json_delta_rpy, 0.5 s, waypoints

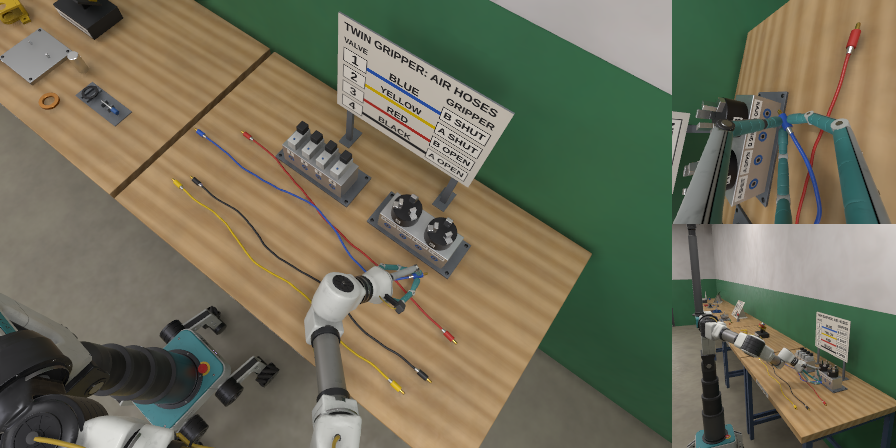R 675 -421 949, 71 -30 -64, -58 26 -77, 10, tips 0 -9 198, 12 5 199, -11 5 198. Camera 319 -464 1998, 29 25 -92, 67 -74 1

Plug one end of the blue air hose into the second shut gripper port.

{"arm": {"position": {"x": -15.1, "y": 32.7, "z": 0.3}, "rotation": {"roll": -0.9, "pitch": -1.1, "yaw": 32.0}, "grip": 0.00, "thumb": {"thumb_x": 0.0, "thumb_y": 2.8, "thumb_z": -0.4}, "index": {"index_x": -13.9, "index_y": -3.4, "index_z": -5.0}, "middle": {"middle_x": 12.5, "middle_y": -3.4, "middle_z": -4.2}}}
